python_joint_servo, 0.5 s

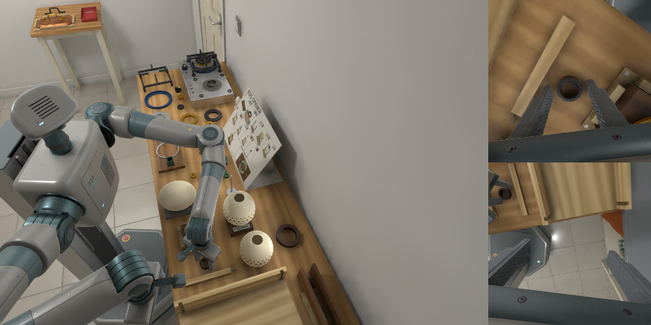R joints -6 118 23 121 -58 88 -142, 409 -429 324, 0 0 -100, 0 -100 0, 128. L joints 88 -6 -102 91 88 -78 157, 482 -173 24, 0 0 -100, -85 52 0, 58. Torso joints 677. Base. Camera 619 -641 1166, 0 65 -76, 100 2 2
right.servo_j([-0.105, 2.060, 0.399, 2.119, -1.017, 1.534, -2.478])
right.gripper.move(0.128)
left.servo_j([1.541, -0.110, -1.775, 1.594, 1.534, -1.366, 2.733])
left.gripper.move(0.058)
torso.move(0.677)
base.move(0.000, 0.000, 0.000)

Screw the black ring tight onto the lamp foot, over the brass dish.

left.servo_j([1.540, -0.110, -1.776, 1.592, 1.534, -1.367, 2.732])
left.gripper.move(0.033)
